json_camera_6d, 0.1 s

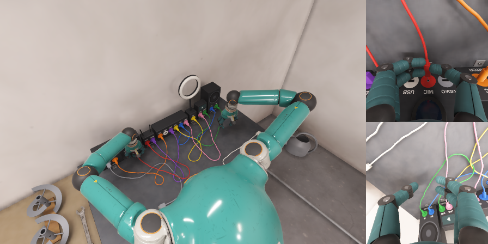R 260 15 1147, 3 59 81, -98 16 -8, 34, tips 0 -26 146, 12 25 147, -12 25 146. L -279 199 1155, -3 59 81, -88 38 -30, 5, tips 0 12 129, 12 -10 131, -12 -10 131. Base. Camera 994, -6 -69 -72
{"right": {"position": [0.260, 0.015, 1.147], "rotation": [0.182, 0.792, -0.583, -0.983, 0.165, -0.083], "gripper": 0.034, "thumb": [0.000, -0.026, 0.146], "index": [0.012, 0.025, 0.147], "middle": [-0.012, 0.025, 0.146]}, "left": {"position": [-0.279, 0.199, 1.155], "rotation": [0.482, 0.717, -0.503, -0.876, 0.377, -0.301], "gripper": 0.005, "thumb": [0.000, 0.012, 0.129], "index": [0.012, -0.010, 0.131], "middle": [-0.012, -0.010, 0.131]}, "base": [0.000, 0.000, 0.000]}

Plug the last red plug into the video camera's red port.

{"right": {"position": [0.260, 0.015, 1.147], "rotation": [0.182, 0.792, -0.583, -0.983, 0.165, -0.083], "gripper": 0.034, "thumb": [0.000, -0.026, 0.146], "index": [0.012, 0.025, 0.147], "middle": [-0.012, 0.024, 0.147]}, "left": {"position": [-0.282, 0.196, 1.160], "rotation": [0.484, 0.717, -0.501, -0.875, 0.379, -0.303], "gripper": 0.000, "thumb": [0.000, -0.003, 0.120], "index": [0.012, 0.001, 0.124], "middle": [-0.012, 0.003, 0.124]}, "base": [0.000, 0.000, 0.000]}
